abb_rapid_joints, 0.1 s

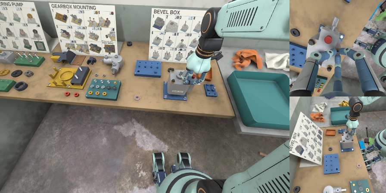R joints 0 1 107 0 61 -169, 396 -2 144, 0 0 -100, -98 21 0, 9, tips 0 -12 147, 12 5 147, -10 6 146. Torso joints 175. Camera 48 210 560, 53 0 -85, 0 -100 0
MoveAbsJ [0.4,0.7,107.3,0.3,61.0,-168.5], vmax, fine, tool0;
g_MoveTo 8.5;
Set_thumb [0.0,-12.1,146.6];
Set_index [12.0,5.1,146.6];
Set_middle [-9.9,6.1,146.3];
Set_torso [174.8];

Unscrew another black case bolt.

MoveAbsJ [0.4,0.5,107.0,0.2,61.4,-149.5], vmax, fine, tool0;
g_MoveTo 12.4;
Set_thumb [0.0,-14.1,146.1];
Set_index [13.0,5.6,146.3];
Set_middle [-11.7,7.9,146.1];
